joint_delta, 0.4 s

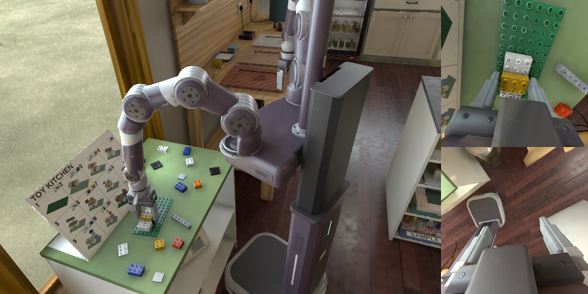R joints 46 11 20 123 0 26 -46, 263 -397 305, 0 0 -100, 0 -100 0, 94. L joints 39 55 39 77 -2 9 -96, 344 416 42, -1 0 -100, -86 -50 0, 57. Torso joints 819. Base. Camera -429 780 945, 56 -57 -60, -74 -67 -5

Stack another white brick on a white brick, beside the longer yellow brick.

R500501500500500500500500 L494458503532500507501500 B500500500
